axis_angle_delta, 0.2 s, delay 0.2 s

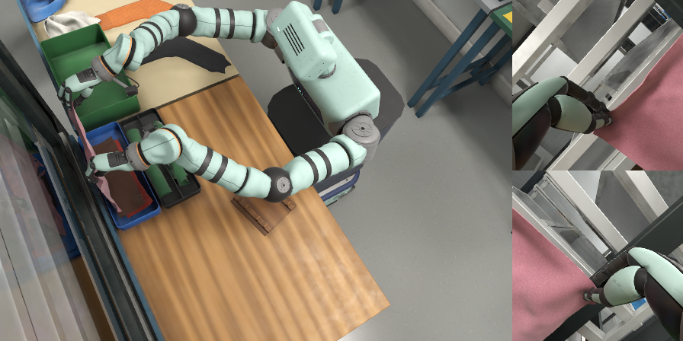R 813 -168 1065, 54 0 -84, 84 -1 54, 0, tips 13 33 105, 18 42 105, 4 42 105. L 830 46 1067, 57 -10 -82, -80 15 -58, 0, tips 17 -37 104, 20 -44 106, 4 -38 104. Base. Camera 741 506 1938, -27 -31 -91, -87 49 8

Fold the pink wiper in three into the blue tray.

right position: -0.6 0.0 -0.6; rotation: 0.13 0.99 -0.01 0.2; thumb: 0.3 2.5 -1.1; index: -0.2 -1.5 -0.7; middle: 0.0 -0.9 -0.4
left position: -0.8 0.1 -0.5; thumb: -0.2 -2.1 -1.0; index: -0.3 1.5 -0.7; middle: 0.0 0.3 -0.2
